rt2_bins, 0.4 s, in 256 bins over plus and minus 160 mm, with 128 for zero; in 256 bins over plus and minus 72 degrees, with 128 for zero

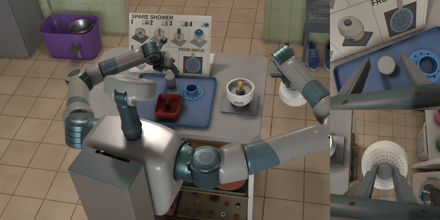R 684 -371 241, 47 -10 -88, 7 -99 15, 37. L 756 235 101, 53 0 -85, -1 -100 0, 72. Base. Camera -765 -624 1537, 62 37 -70, 42 -90 -11

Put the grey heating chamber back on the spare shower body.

0 128 128 128 128 128 128 201 128 129 118 128 128 128 111 128 128 128
